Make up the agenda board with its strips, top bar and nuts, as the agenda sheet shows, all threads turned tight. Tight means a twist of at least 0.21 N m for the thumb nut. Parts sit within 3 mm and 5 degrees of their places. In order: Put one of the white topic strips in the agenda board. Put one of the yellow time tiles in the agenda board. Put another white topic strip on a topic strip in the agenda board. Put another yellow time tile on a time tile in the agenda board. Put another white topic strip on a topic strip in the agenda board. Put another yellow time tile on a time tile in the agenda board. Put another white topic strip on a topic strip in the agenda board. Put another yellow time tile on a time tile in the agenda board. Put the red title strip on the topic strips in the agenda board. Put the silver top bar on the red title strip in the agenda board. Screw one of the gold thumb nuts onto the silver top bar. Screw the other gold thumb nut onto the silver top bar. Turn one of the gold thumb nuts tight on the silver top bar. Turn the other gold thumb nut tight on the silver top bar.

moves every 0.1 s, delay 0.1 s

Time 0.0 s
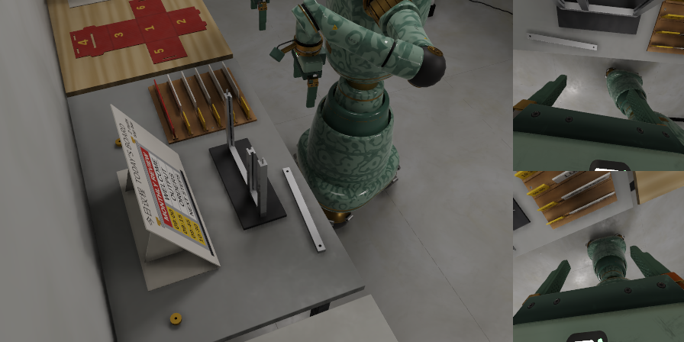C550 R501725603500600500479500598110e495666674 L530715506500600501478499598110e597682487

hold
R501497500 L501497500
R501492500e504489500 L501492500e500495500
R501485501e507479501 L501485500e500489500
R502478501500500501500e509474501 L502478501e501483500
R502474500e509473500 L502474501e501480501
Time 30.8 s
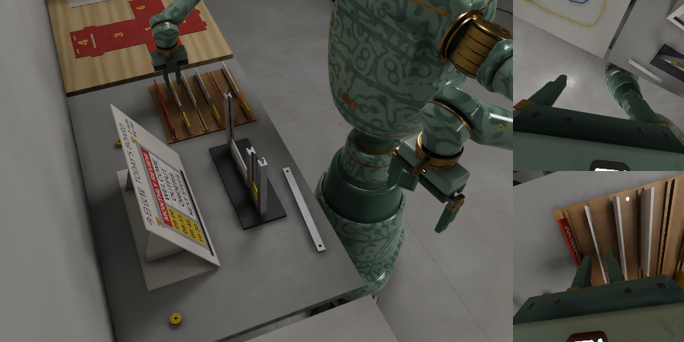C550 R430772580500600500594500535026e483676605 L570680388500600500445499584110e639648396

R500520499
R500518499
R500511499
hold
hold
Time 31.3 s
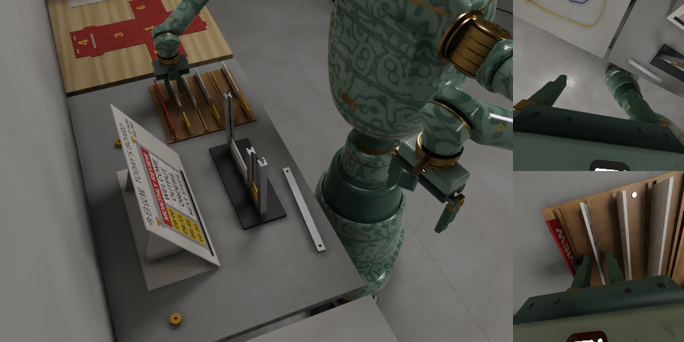C550 R430781579500600500594500535026e483681601 L570680388500600500445499584110e639648396

R501499500500500500474
hold
hold
hold
hold
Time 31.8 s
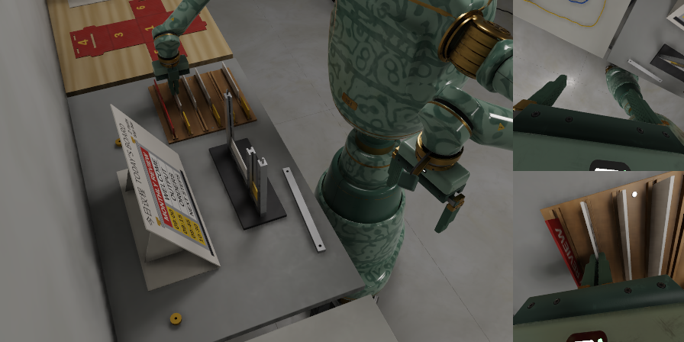C550 R431781579500600500594500535003e483681601 L570680388500600500445499584110e639648396

hold
R500483501
R501465501
R509451498
R517444496
R523441495
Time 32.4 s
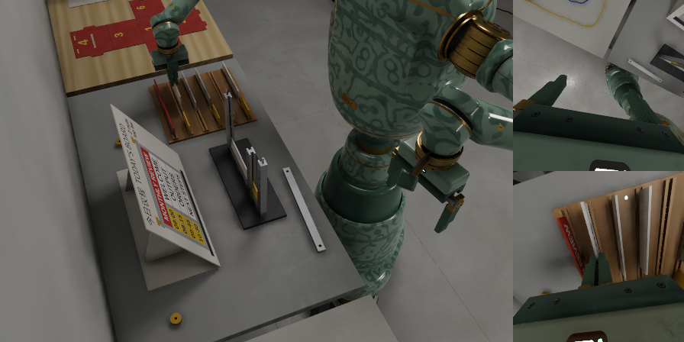C550 R433765578499600500594501535003e485669613 L570680388500600500445500584110e639648396

R527442493
R529443489
R530445485
R531450479
R532454471
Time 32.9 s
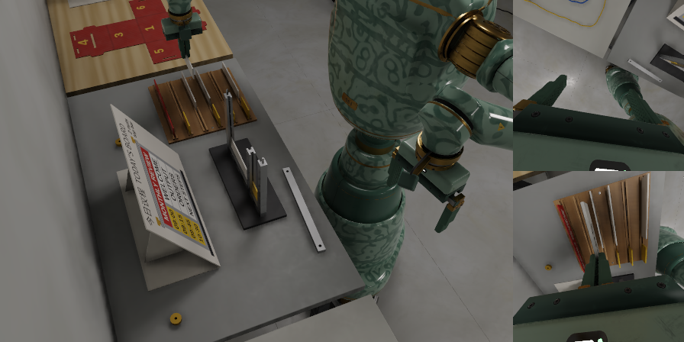C550 R448734572499600500594501535003e494659625 L570680388500600500445499584110e639648396

R533461463
R533468456
R532476449
R530484445e474490464
R529492442500500499500
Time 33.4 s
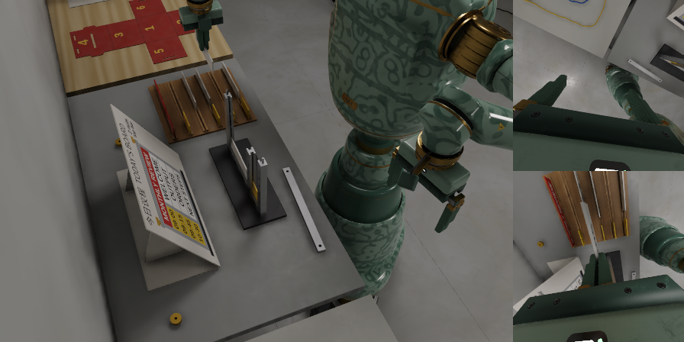C550 R464717552499600500594500534003e489657619 L570680388500600500445500584110e639648396

R527496441
R527499441
R526499441
R526500440
R526500442
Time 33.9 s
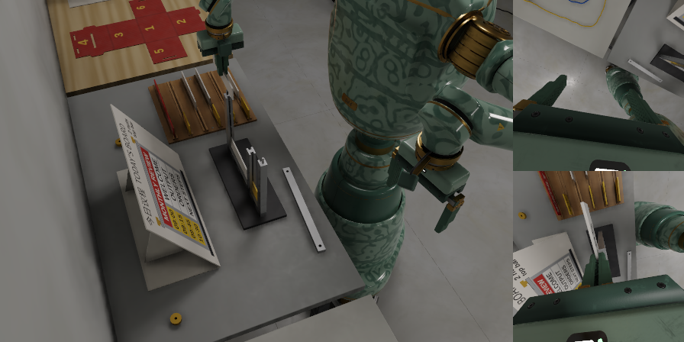C550 R479715517500600501594500534003e474654585 L570680388500600500446500584110e639648396

R521503453
R516507464
R509513481
R503516493
R501512499
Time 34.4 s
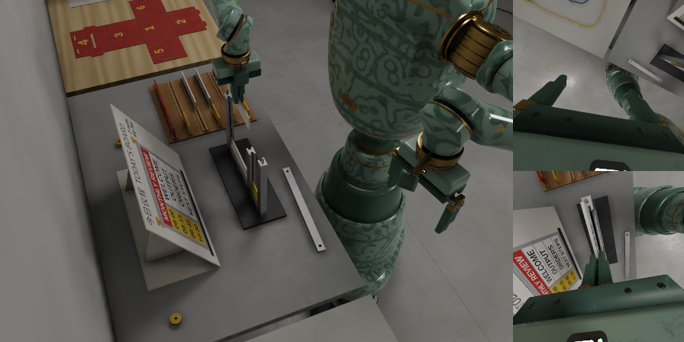C550 R487720498500600501594500534003e473658568 L570680388500600500446500584110e639648396

R501506500
hold
R500500500
hold
hold
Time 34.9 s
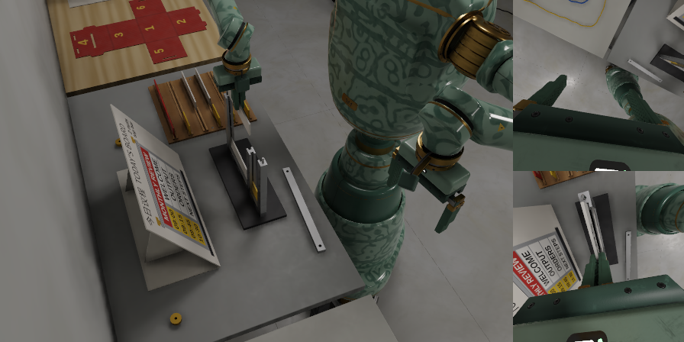C550 R487722498500600500594500534003e473659568 L570680388500600500445499584110e639648396

hold
R500501500
R500503500
R500505500
R500508500
R501510500
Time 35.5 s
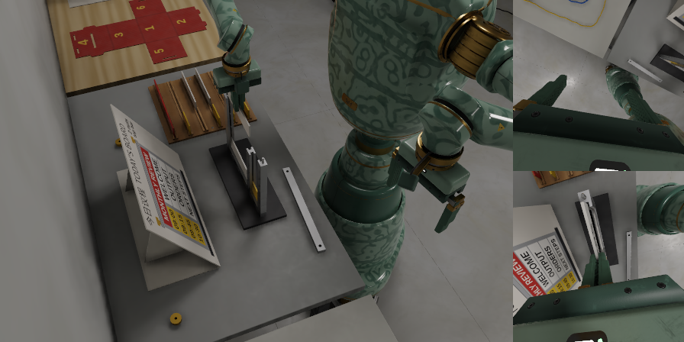C550 R487724498500600500594500534003e473660567 L570680388500600500445499584110e639648396

R501512501
R500516502
R499519502499500499500
R500520501
R501521500500500500500
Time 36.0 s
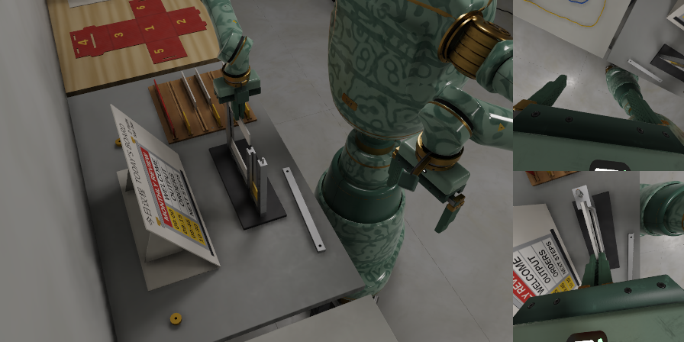C550 R487733498501600500594499535003e473665568 L570680388500600500445499584110e639648396

R501526500
R500532500
R501537501
R501538501
R500537501
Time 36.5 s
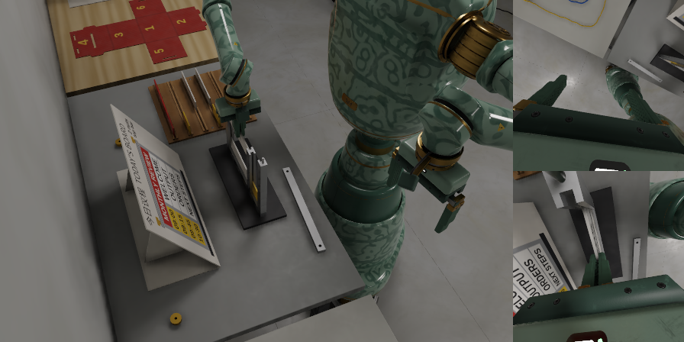C550 R487753498501600500594499535003e475676565 L570680388500600500445499584110e639648396

R501533500
R501524500
R501514500
R500506501
hold
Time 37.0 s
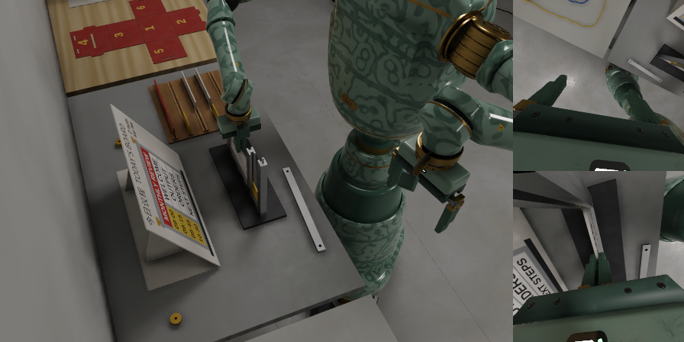C550 R487764498500600500594500535003e477683564 L570680388500600500445499584110e639648396

hold
R501500500
R501500500500500500523
hold
hold
hold
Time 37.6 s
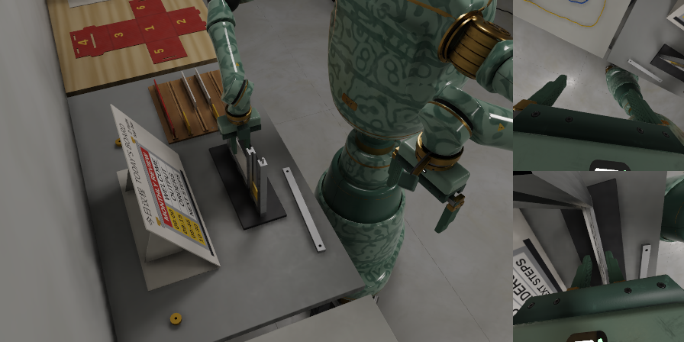C550 R487765498501600500594499535026e477683564 L570680388500600500445499584110e639648396

R500497500
R500483500
R500467500
R500452501
R499442501
R499437503
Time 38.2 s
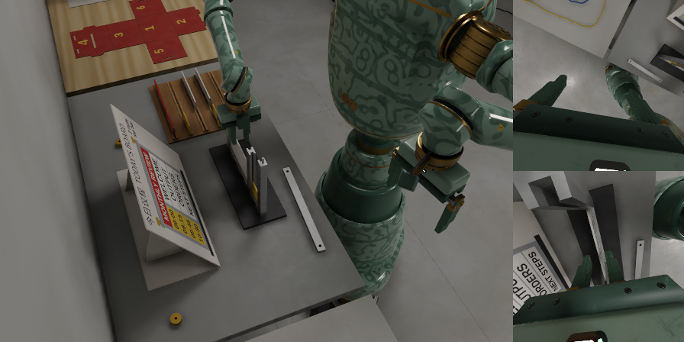C550 R487751498500600500594500535026e475675566 L570680388500600500445499584110e639648396

R498439508
R494450524
R489463542
R486480555
R484494561501500500500
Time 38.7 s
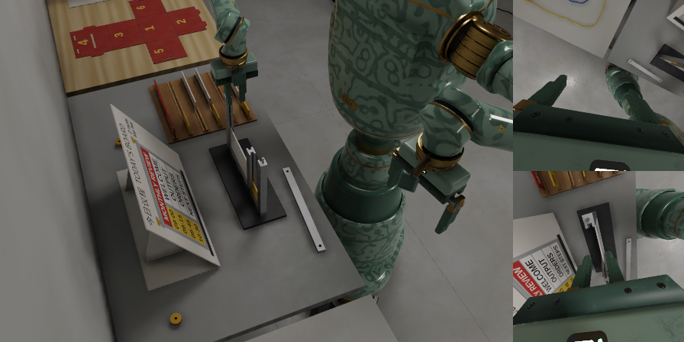C550 R484721511500600499594500535026e474657586 L570680388500600501445499584110e639648396

R484501562
R486505562
R491514561
R497525557
R505538548
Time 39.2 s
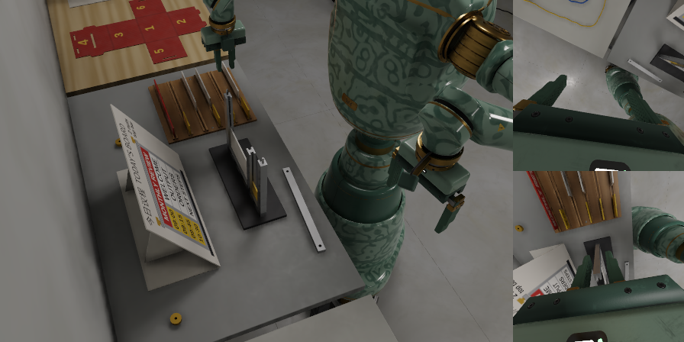C550 R477724541500600499594500535026e484658612 L570680388500600501445499584110e639648396

R512548537
R518554524
R522556514
R522556510
R520554508
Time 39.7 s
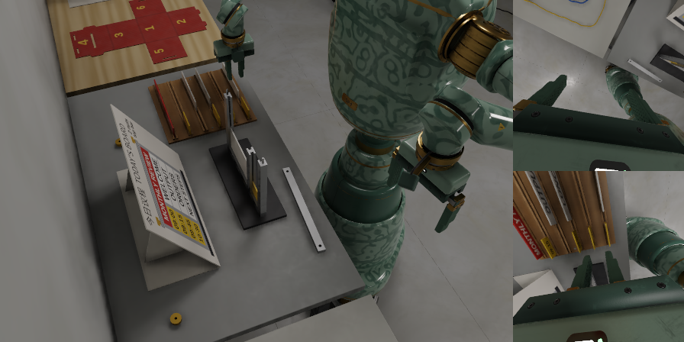C550 R486754560501600500594499535026e493667623 L570680388500600500445499584110e639648396

R513543504
R506531502e494511489
R502517501
R501506500
R500501500
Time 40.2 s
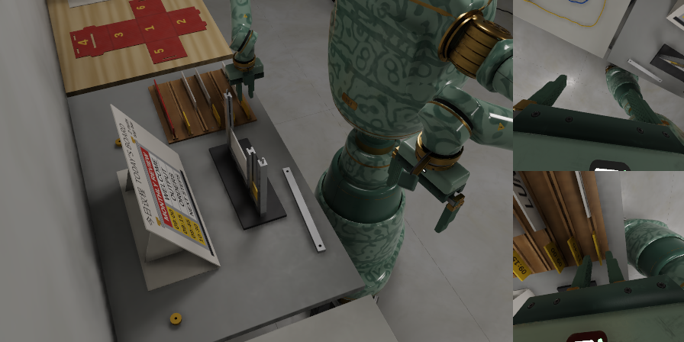C550 R491772562500600501594499535026e490673618 L570680388500600500445499584110e639648396

hold
hold
R500509500
R500518500
R500520501
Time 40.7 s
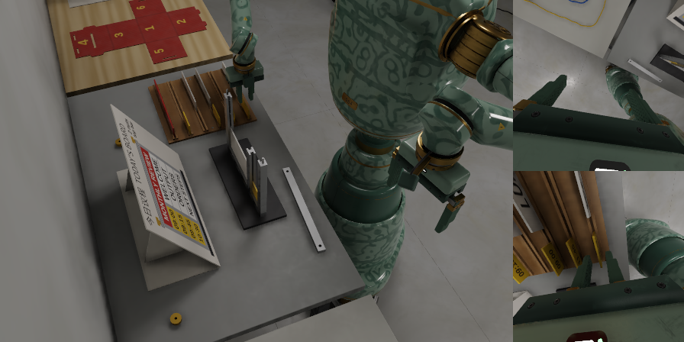C550 R491776561500600500594499535026e489675616 L570680388500600500445499584110e639648396

R499517501
R500510500
hold
R500499500499501500500
R500499500499501500474
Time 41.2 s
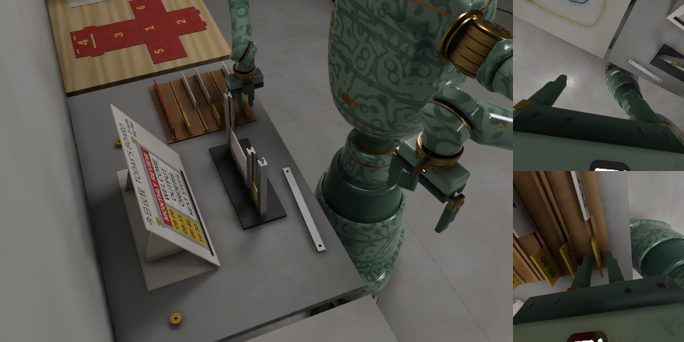C550 R490781562500600500594500535026e489677615 L570680388500600500445499584110e639648396

hold
R500500500
hold
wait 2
R500483501
R499464500
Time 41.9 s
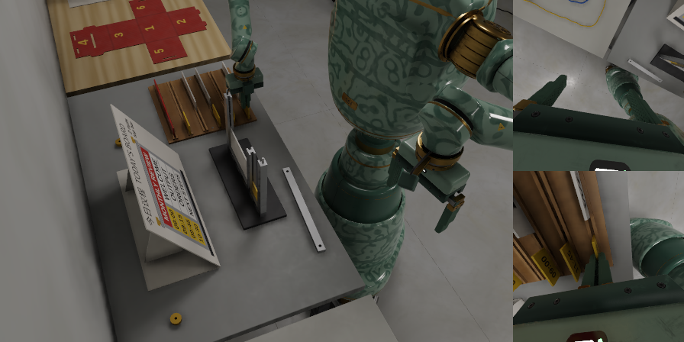C550 R490780562500600500594500534003e490676616 L570680388500600500445499584110e639648396

R493450497501500500500
R487442493
R482439490
R480439489
R479438488
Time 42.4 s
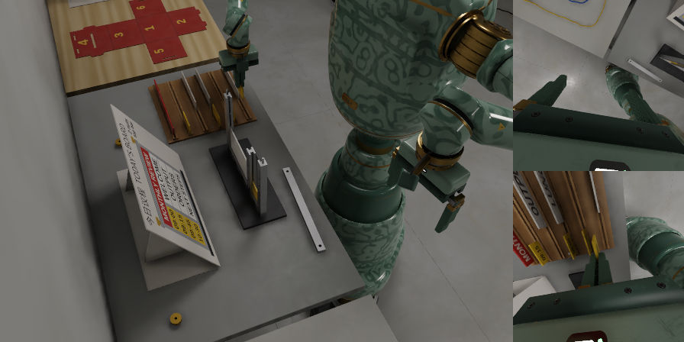C550 R484750558500600500594500534003e493664624 L570680388500600500445499584110e639648396

R480440486
R484443476e486483485
R490448465
R499460452
R508474443
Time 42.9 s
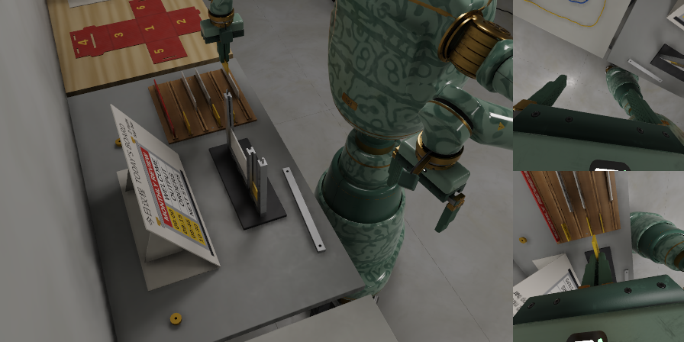C550 R476720545500600500594500534003e484656612 L570680388500600500446500584110e639648396

R515486439
R520495438
R521499437
R521500437
R522500437499499500500
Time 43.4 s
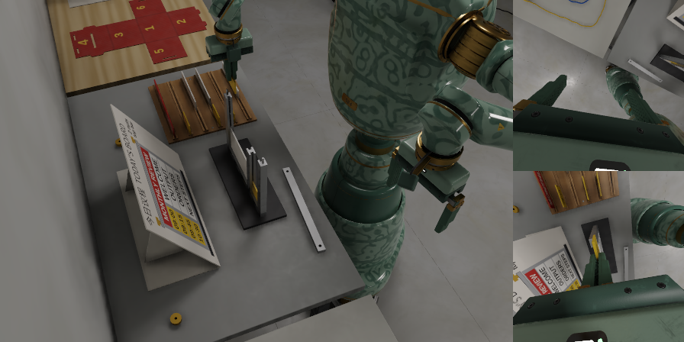C550 R484715511500600501594499534003e473655578 L570680388500600500445500584110e639648396

R522500437
R521499437
R521500439
R518503446
R514507458
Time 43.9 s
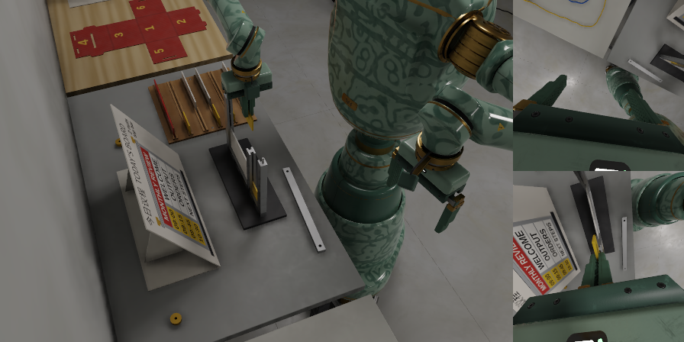C550 R496715477500600501594499535003e478656543 L570680388500600500445500584110e639648396

R509513475
R504517490
R501513497
R499506499
hold
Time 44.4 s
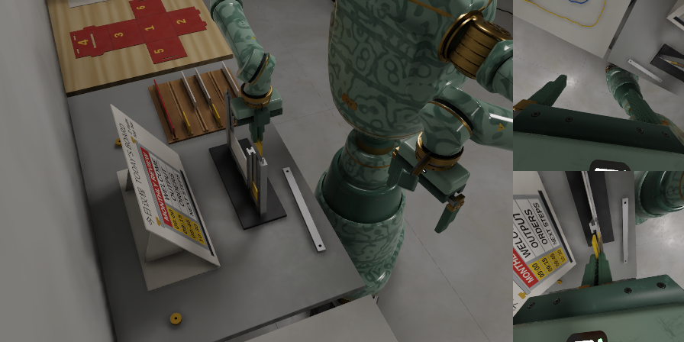C550 R499722467500600500594500535003e482660536 L570680388500600500446500584110e639648396

hold
R501500501
hold
hold
hold
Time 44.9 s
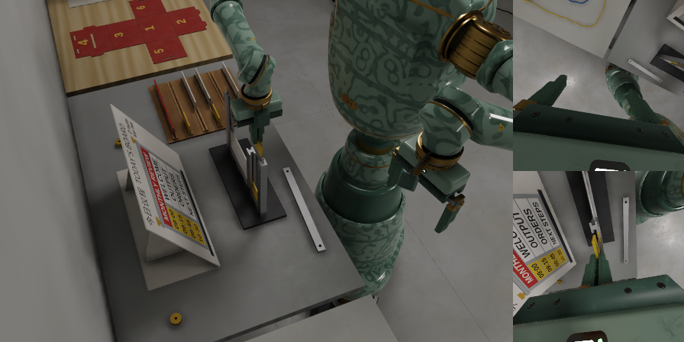C550 R499722467500600500594500535003e481660537 L570680388500600500445499584110e639648396

R500501500
R500502500
R501505500
R501508500
R500510500
R500511500
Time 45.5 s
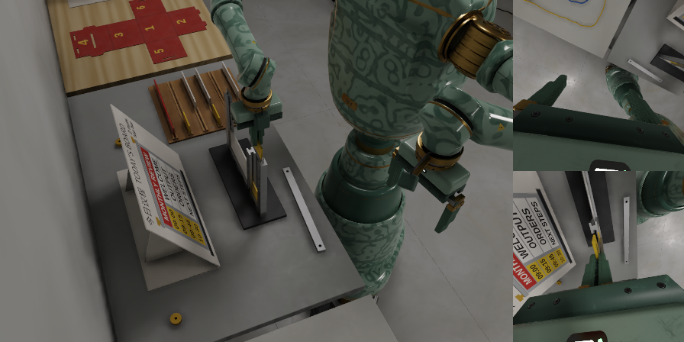C550 R499725467500600500594500535003e482662536 L570680388500600500445499584110e639648396

R501515500
R501518499
R501519499
R501520500
R501525501
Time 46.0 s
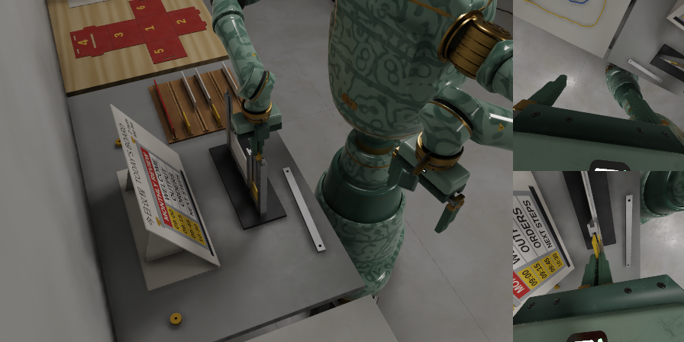C550 R499734467500600500594500535003e483668535 L570680388500600500445499584110e639648396

R500530500
R501535500
R501538501
R501537501499500500500
R501533501
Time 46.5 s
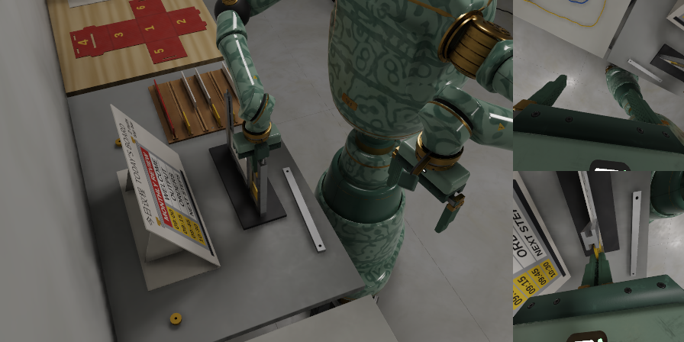C550 R499753467500600500594500535003e486679534 L570680388500600500445499584110e639648396

R501524501
R501515501
R501506500
hold
hold
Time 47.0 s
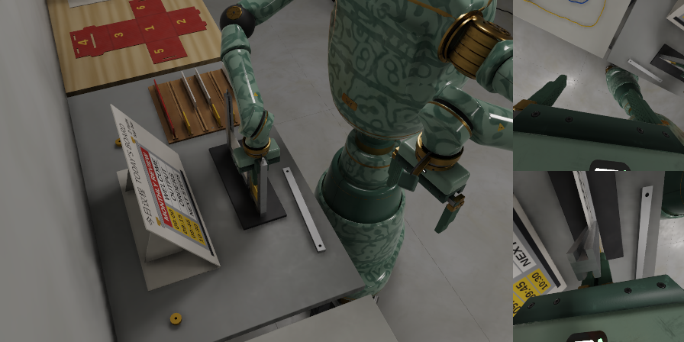C550 R499763467500600500594500535003e488684534 L570680388500600500445499584110e639648396

R501499501500500500523
hold
hold
hold
R499497500
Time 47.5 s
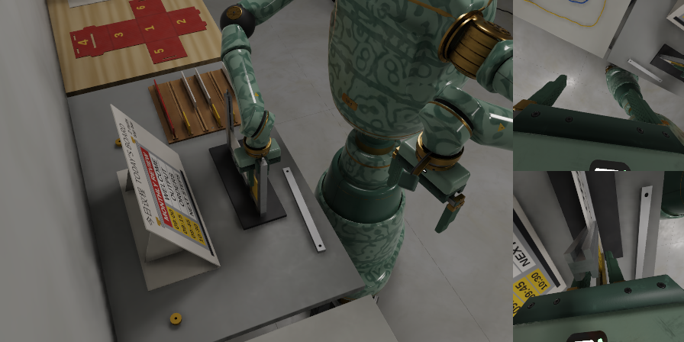C550 R499763467500600500594500535026e488684534 L570680388500600500445499584110e639648396

R499484500e497494502
R500468500
R500452500
R500443501
R498439507
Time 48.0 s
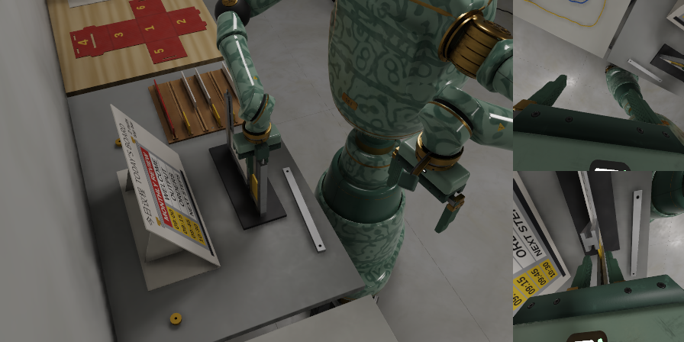C550 R499743467500600499594500535026e484673536 L570680388500600500445499584110e639648396

R494441516
R487453531
R482468545
R478482554
R476494558e488496558
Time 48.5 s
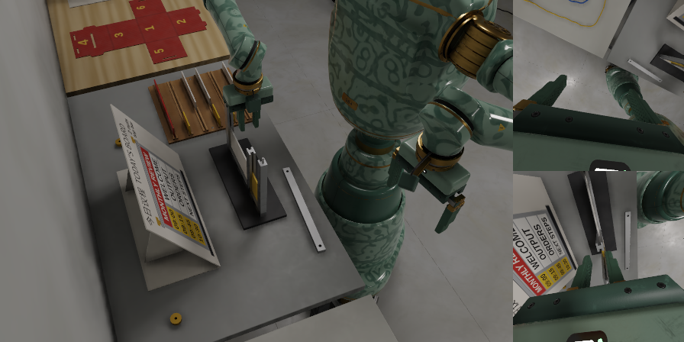C550 R491721485500600499594501535026e475658556 L570680388500600501445499584110e639648396

R476499559e493500560
R476500560
R475500560
R476500559
R476500559
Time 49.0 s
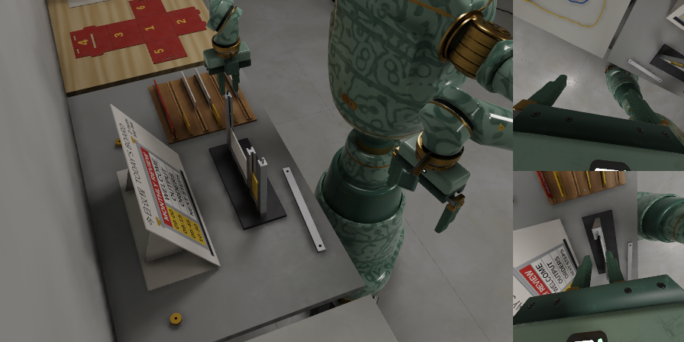C550 R479721514500600499594500535026e474657583 L570680388500600500445499584110e639648396

R476501559
R475501560
R475502560
R475507559
R474512558
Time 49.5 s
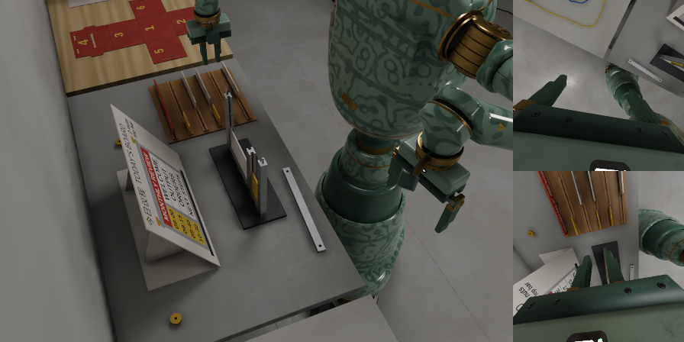C550 R465722549501600499594500535026e488657618 L570680388500600500445499584110e639648396

R474519555
R474527551501501501500
R473535546
R474542539
R477549531
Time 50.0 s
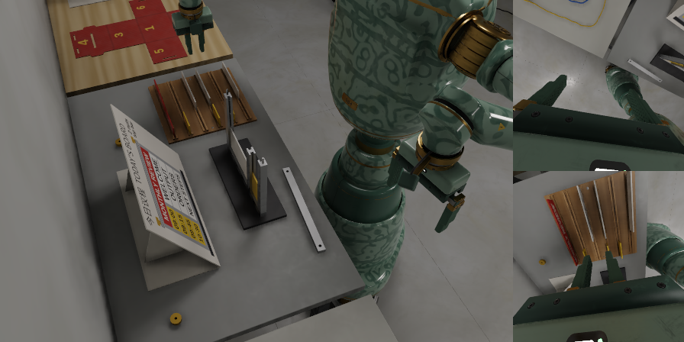C550 R451738576501600499594500534026e496661627 L570680388500600500445499584110e639648396

R479554524
R482557516e484512481
R486556510
R491545505
R497531502
